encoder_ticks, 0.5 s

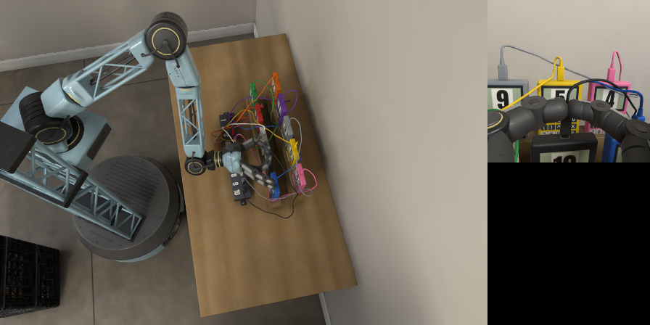R joints 42 63 -38 125 7 -97 123, 297 -716 219, 43 -89 14, -90 -43 0, 0, tips 0 -13 158, 30 113 166, 0 7 160, -30 113 166. Torso joints 513. Base. Camera -185 -818 1420, 32 14 -94, 39 -92 0
2521,2766,1619,3472,2129,942,3451,0,0,-13,158,30,113,166,0,7,160,-30,113,166,513,0,0,2048

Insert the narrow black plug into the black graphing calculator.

2519,2783,1618,3467,2139,935,3430,0,0,-8,155,30,126,156,0,-1,155,-30,126,155,513,0,0,2048
